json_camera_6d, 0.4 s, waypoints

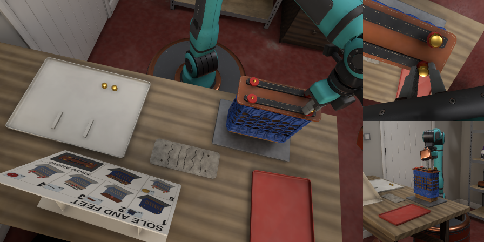R 348 -34 641, -4 40 92, 94 -30 17, 21. Base. Camera 826, 5 -40 -91
{"arm": {"position": [0.348, -0.034, 0.641], "rotation": [-0.343, -0.867, 0.362, 0.938, -0.299, 0.173], "gripper": 0.021}, "base": [0.000, 0.000, 0.000]}

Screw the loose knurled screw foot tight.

{"arm": {"position": [0.348, -0.034, 0.641], "rotation": [0.628, -0.700, 0.341, 0.777, 0.590, -0.219], "gripper": 0.000}, "base": [0.000, 0.000, 0.000]}
